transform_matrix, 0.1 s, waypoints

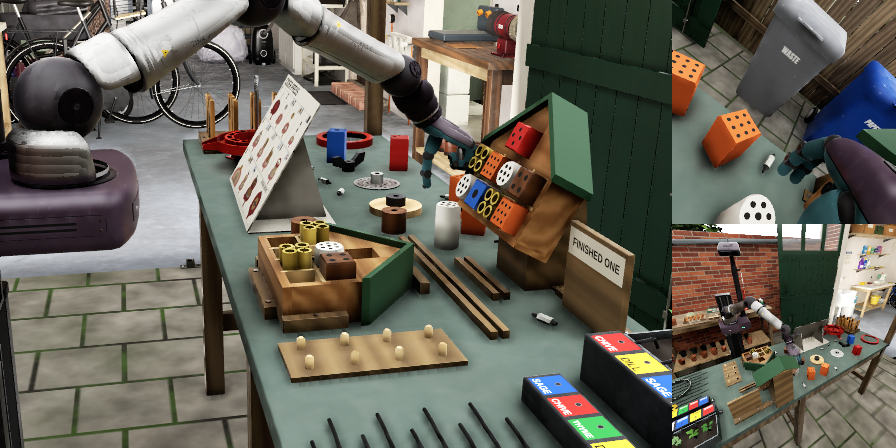R 748 306 136, 0 0 -100, 100 1 0, 72, tips 15 3 124, 24 90 125, 6 90 125, -10 40 66, -21 39 59. Base. Camera 158 -1192 561, 23 92 -31, 97 -23 2
matrix: -0.012 1.000 -0.001 0.748 1.000 0.012 0.000 0.306 0.000 -0.001 -1.000 0.136; gripper: 0.072; thumb: 0.015 0.003 0.124; index: 0.024 0.090 0.125; middle: 0.006 0.090 0.125; ring: -0.010 0.040 0.066; little: -0.021 0.039 0.059
base: 0.000 0.000 0.000

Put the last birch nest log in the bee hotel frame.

matrix: -0.022 1.000 -0.002 0.748 1.000 0.022 0.000 0.303 0.000 -0.002 -1.000 0.135; little: -0.021 0.039 0.060
